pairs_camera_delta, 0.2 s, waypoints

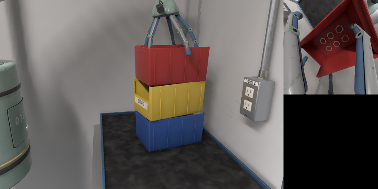R 107 -150 825, 16 94 31, -34 -24 91, 182, tips 0 -129 176, 95 -31 192, 68 93 185, -68 93 185, -95 -31 192. Camera 1390, 0 -96 -28

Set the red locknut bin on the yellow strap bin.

position x=-1 y=-52 z=-16 thumb thumb_x=+0 thumb_y=+0 thumb_z=+0 index index_x=+0 index_y=+0 index_z=+0 middle middle_x=+0 middle_y=+0 middle_z=+0 ring ring_x=+0 ring_y=-1 ring_z=+0 little little_x=+0 little_y=+0 little_z=+0
